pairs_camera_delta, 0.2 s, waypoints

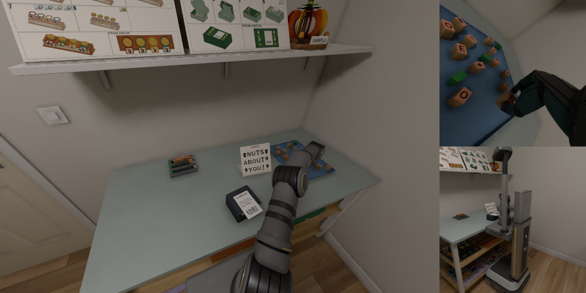R 512 84 859, 23 75 62, 55 -63 55, 11, tips 12 22 104, 13 54 106, 6 37 55. Base. Camera 677, 0 -79 -62

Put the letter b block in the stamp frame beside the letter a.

position x=-42 y=-31 z=-20 rotation rx=+0.0 ry=-2.4 rz=-1.8 grip=-11 thumb thumb_x=+1 thumb_y=+10 thumb_z=-3 index index_x=+1 index_y=-10 index_z=-3 middle middle_x=+0 middle_y=+0 middle_z=-1 | base forward=+0 left=+0 turn_left=+0.0
